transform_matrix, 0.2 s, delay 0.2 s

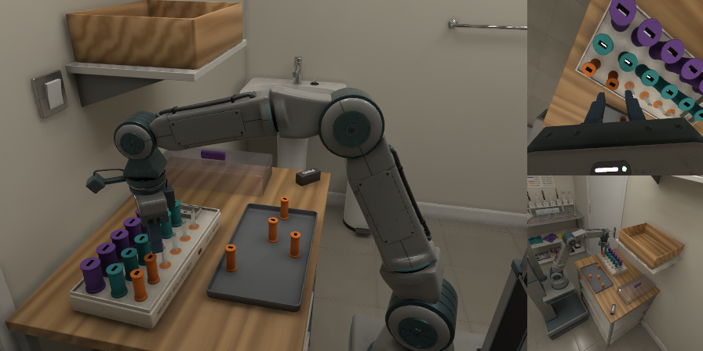R 577 6 960, 0 0 -100, 58 -81 0, 33. Base. Camera 234 599 1450, 18 -87 -46, -98 -21 1
matrix: 0.812 0.584 0.002 0.577 0.584 -0.812 0.001 0.006 0.002 0.000 -1.000 0.960; gripper: 0.033
base: 0.000 0.000 0.000

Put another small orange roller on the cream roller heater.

matrix: 0.817 0.576 0.003 0.520 0.576 -0.817 0.001 -0.061 0.003 0.001 -1.000 0.963
